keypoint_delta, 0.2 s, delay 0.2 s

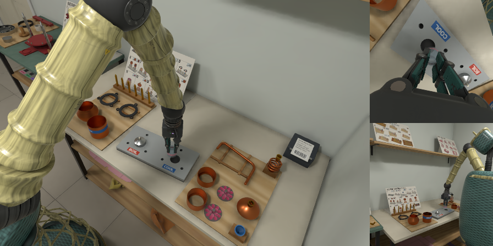R -15 812 634, -1 100 1, -100 -1 2, 17. Base. Camera 913, 4 72 69, 100 -5 0

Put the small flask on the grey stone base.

R512512488492500501509500501 B500500500
